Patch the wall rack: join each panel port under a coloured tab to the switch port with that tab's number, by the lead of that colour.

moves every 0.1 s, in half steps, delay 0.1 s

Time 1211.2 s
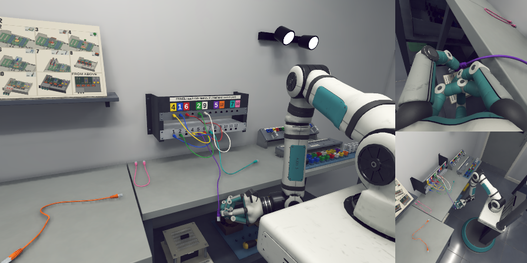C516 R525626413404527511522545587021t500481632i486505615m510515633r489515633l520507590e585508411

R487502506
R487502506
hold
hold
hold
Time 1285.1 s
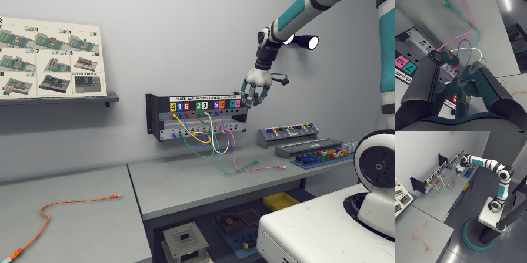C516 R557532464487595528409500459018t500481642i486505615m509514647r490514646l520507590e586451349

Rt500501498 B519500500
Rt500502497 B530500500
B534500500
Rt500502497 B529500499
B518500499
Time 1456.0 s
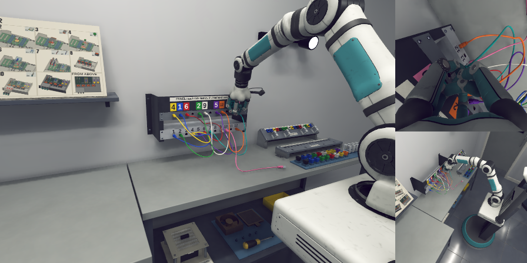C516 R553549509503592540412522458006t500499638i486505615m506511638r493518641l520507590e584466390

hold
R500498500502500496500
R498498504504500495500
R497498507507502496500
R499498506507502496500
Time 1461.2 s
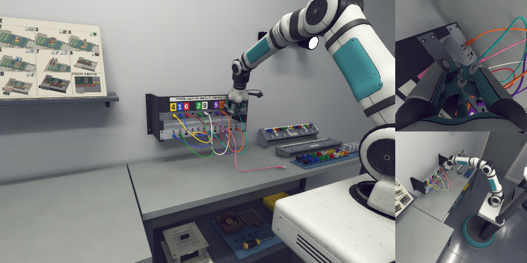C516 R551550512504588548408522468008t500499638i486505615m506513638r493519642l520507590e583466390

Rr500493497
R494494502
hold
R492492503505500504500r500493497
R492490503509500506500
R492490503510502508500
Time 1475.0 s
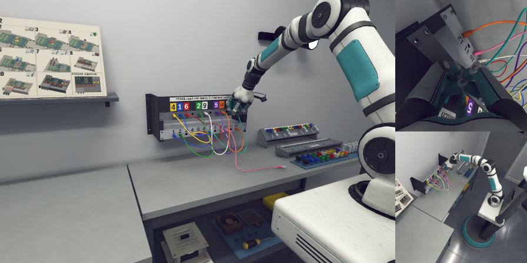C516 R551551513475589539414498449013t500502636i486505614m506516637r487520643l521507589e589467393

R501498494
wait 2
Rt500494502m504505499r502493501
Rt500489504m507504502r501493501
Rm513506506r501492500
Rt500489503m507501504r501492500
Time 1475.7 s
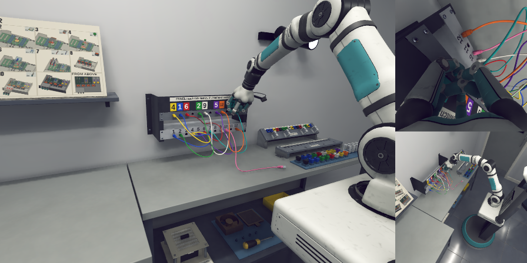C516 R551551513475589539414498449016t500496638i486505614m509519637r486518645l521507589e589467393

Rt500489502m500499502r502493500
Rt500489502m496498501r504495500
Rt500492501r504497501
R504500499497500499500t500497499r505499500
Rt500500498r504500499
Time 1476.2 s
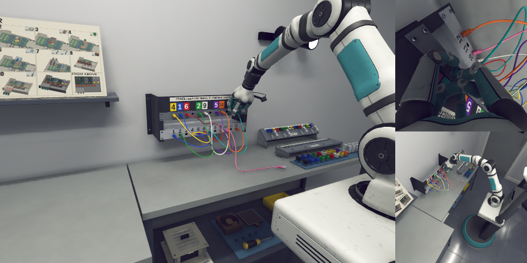C516 R551551513475589539414498449026t500481641i486505614m512519642r487517648l521507589e589467393

R504500499500500500500t500502498m499500500r502501498
Rr498503499
Rr495503499
Rr494502499
R503488493499500498500r497499499
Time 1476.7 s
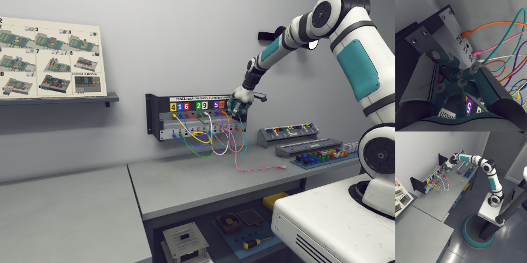C516 R551551513475589538414498449027t500482639i486505614m511519642r486520647l521507589e589467393

R504478488m500498502r501498500
R508472483496500498500m498495501
R513472479494502499500t500500501m498494501
R522470475493508497500m499496501r502499500
R536474468491516494500t500500501m500498502r501499500
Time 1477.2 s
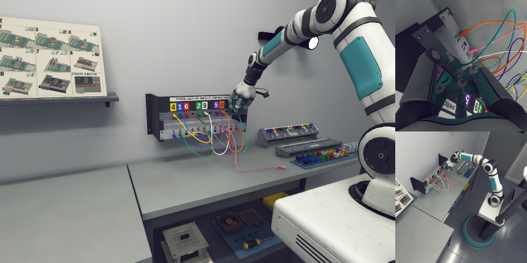C516 R553546509477590536413498450023t500482639i486505614m510515643r486519646l521507589e590465390

R546474464491520494500t500500501m501500502
R552478462490522492500t500499501m501501502
R555478463488524493500t500499502
R553480464488524493500t500500501
R547490470492526496500t500502497
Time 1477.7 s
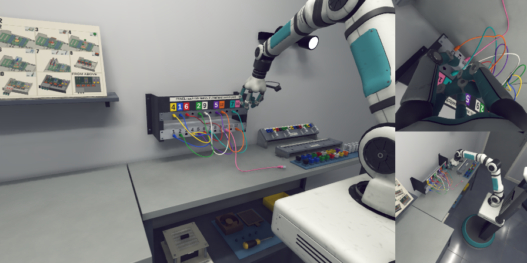C516 R566540500489595531405499468024t500481641i486505614m511515646r487518646l521507589e593460383

R540502478493532497500t500500498
R536512483494534499500t500500498
R533516488497536499500t500501498
R533518488497536499500
R531518489497536499500t500502497
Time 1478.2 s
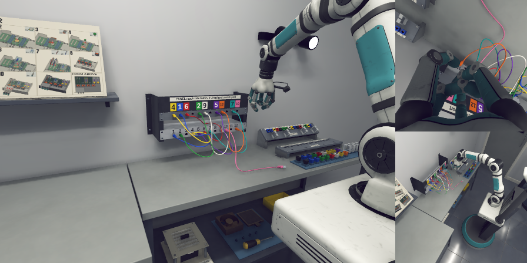C516 R575541495498596528400500494023t500483639i486505614m511515646r487518646l521507589e594458380

R533518488497536499500
R533518488497536499500
R531516489498536501500
R531518489498536501500
R533518488498536501500
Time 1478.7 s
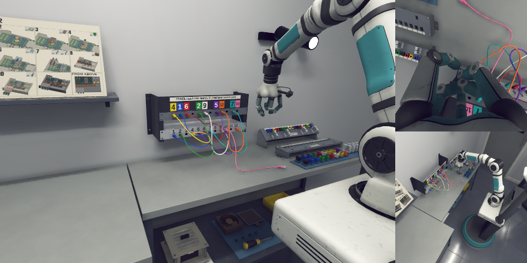C516 R584547492508597525405500531022t500485636i486505614m511515646r487518646l521507589e595458380

R533518488498536501500
R533518488498536501500
R533518488497536499500
R531518489497536502500
R529516490498534501500t500500501
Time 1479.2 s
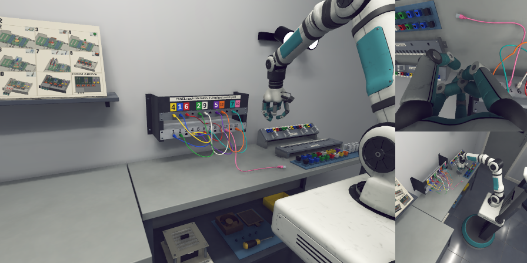C516 R592552489514597519419500558022t500485636i486505614m511515646r487518646l521507589e596459381

R520510494498522501500
R507502496
Rt500499501
Rt500499501
Rt500499501
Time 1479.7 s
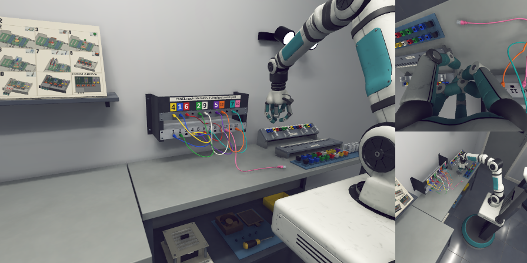C516 R596554488516597516429500571022t500484637i486505614m511515646r487518646l521507589e597459383

Rt500499501
R503506498500506500500t500506495i536488533m495493487r507490486l467489551
R506518498500518500500t500503495i597468534m497496486r505493487l405469562
R509530499500528500500t500498495i616462514m502502491r500500491l370457535
R511532498500530500500t500495498i591471490m504503495r497504496
R509532496500530500500t500495499r497504498l440481477
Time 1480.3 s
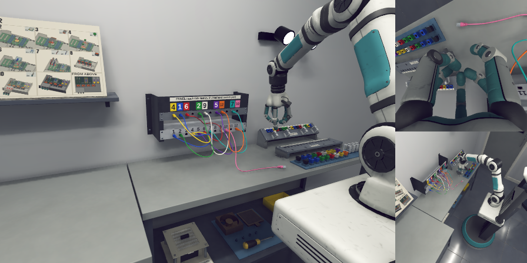C516 R597558488518597514438500578012t500486633i561480654m508511634r492511634l449484654e597460385

R509530496501530502500i516495489m501502499l480494486
R511530498501530502500i511496491l492497493
R511532498498530501500
R509532499498530501500
R509532499501530502500i503499498
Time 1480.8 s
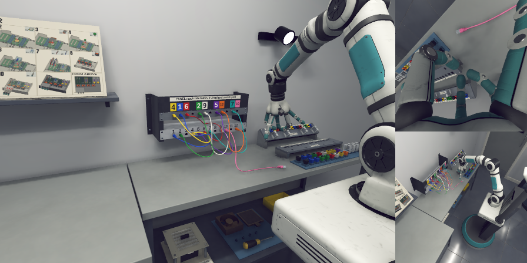C516 R599567488520598508462500593022t500481632i610464631m511515633r489515633l388464630e596464390

R508522497501522502500l499500499
R505510497500510500500
hold
hold
hold
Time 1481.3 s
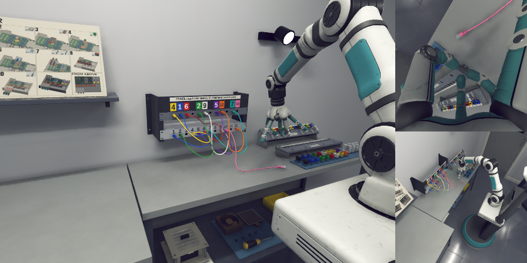C516 R601572488521598505477500597022t500481632i613463629m511515633r489515633l389464631e597466393

hold
hold
R501498497
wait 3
Ri499500500l496499496
Ri489504509l508503507
Ri488504509l510503508
Ri486505510l517506513
Ri490503506l518506512
Rl519506511
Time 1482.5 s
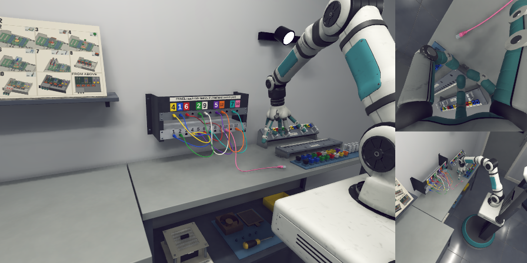C516 R601572487521598505477500597022t500481632i601467638m511515633r489515633l398467638e597466393

Rl520506509
Rl520506508
Rl521507506
Rl521507505
Rl521507503
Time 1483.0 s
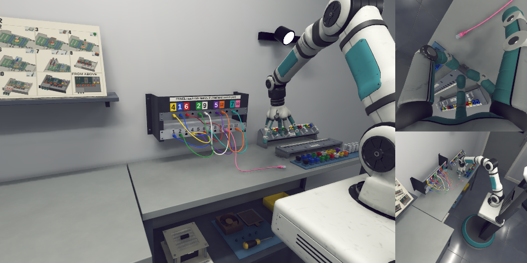C516 R601572487521598505477500597022t500481632i596469641m511515633r489515633l424475652e597466393

Rl521507502
Ri494502504l521507500
Ri488504505l521507499
Ri480507508l521507497
Ri480507507l520507496
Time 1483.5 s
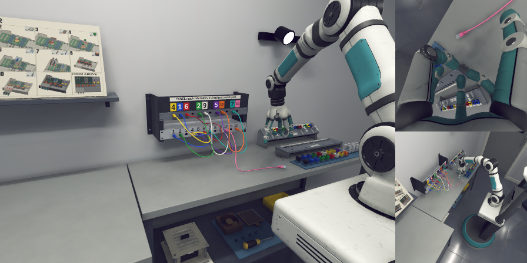C516 R601572487521598505477500597022t500481632i591470644m511515633r489515633l458486656e597466393

Ri480507505l520507494
Ri480507504l520506493
Ri479507502l519506491
Ri479506501l518506490
Ri480506499l517506489
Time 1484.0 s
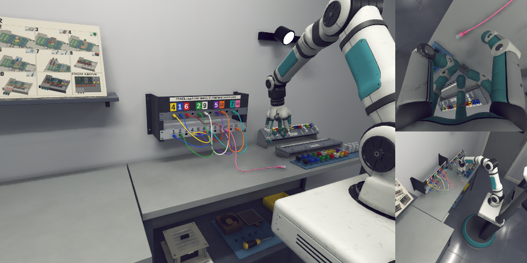C516 R601572487521598505477500597022t500481632i564480652m511515633r489515633l485495649e597466393

Ri480506498l516505488
Ri480507496l515505487
Ri481506495l514504486
Ri481506494l511504488
R502502499i482506492m500499499l507503490
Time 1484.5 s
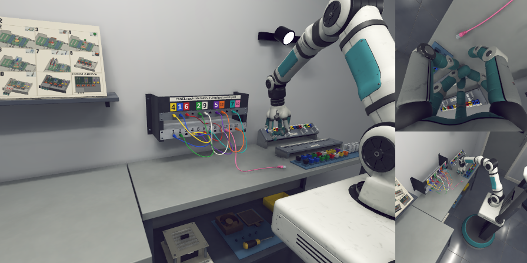C516 R601572487521598505477500597022t500481632i530490649m511516633r489515633l511503631e597466393

R506522498504502502500i483506491l504502492
R512544497508504502500i483505490l502501493
R517556496508506502500i484505489l502501493
R517558496508506502500i485505488l502501493
R515558497510504500500i486505487l501500493
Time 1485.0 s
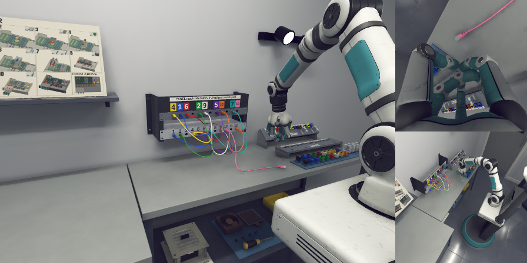C516 R602579487520598508479496598022t500481632i507498638m511515633r489515633l519506618e597467395

R515554497511504502500i487504486l501500493
R514556495509506503500i488504486l500500494
R515552494508506502500i488504485l500500494
R509532496i489504485l499499494
R503510498503500501500i489504485l499499495
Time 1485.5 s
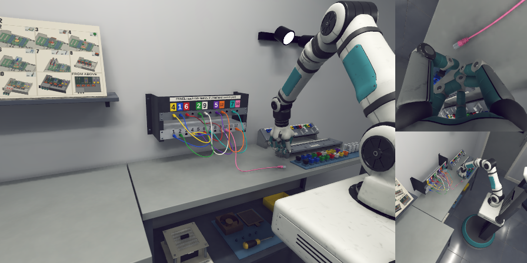C516 R606596487519597515485488598022t500481632i492502625m511515633r489516633l522508603e599470399

Ri491503486l498499495
Ri493503487l498499496
hold
hold
Rl499499503
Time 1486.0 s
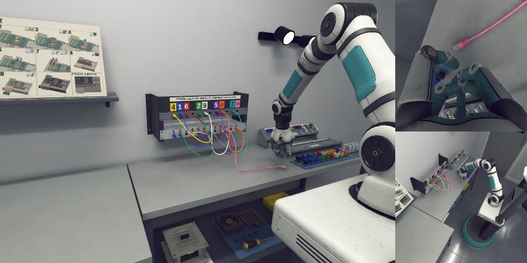C516 R607597487519597516485486598022t500481632i486504616m511515633r488516633l521508591e599471399

hold
hold
R495508489514502500500
R490518478527504501500
R486520473531504503500
R489516476528504503500
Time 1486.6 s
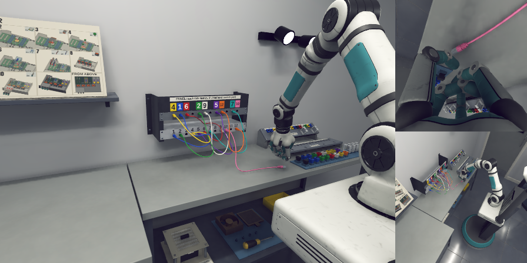C516 R605600485519594528487474596022t500481632i486505615m511515633r488516633l521508590e598468396

R490516482523504501500
R494514487518502502500
R496512493514502503500
R498512494513502501500
R497514495512502499500
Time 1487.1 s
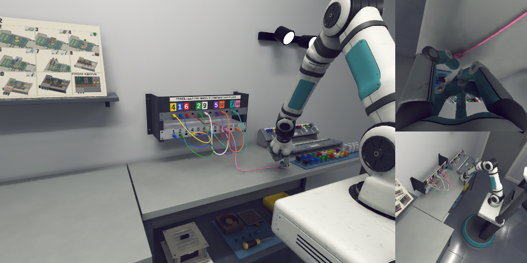C516 R603603482518588544490457590022t500481632i486505615m511515633r488516633l521508590e597466394

R499514503508500502500
R504516509
R508516512
R506512508
R502508503
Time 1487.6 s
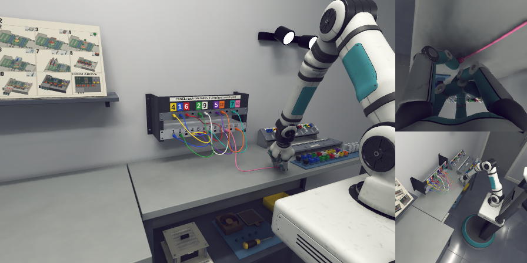C516 R603608484517586548490453588022t500481632i486505615m511515633r488516633l521508590e597469397

R500508500
R502508499
R502508499
R502506499
R501502497
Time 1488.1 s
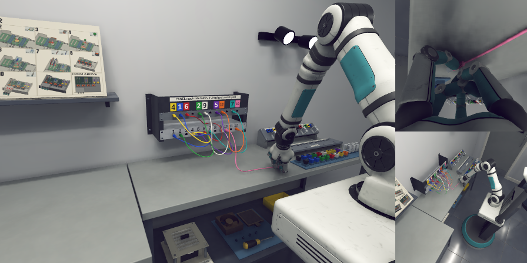C516 R603611484517586548490453588022t500481632i486505615m511515633r488516633l521508590e597471399

hold
Rt500499501
hold
hold
R501502502
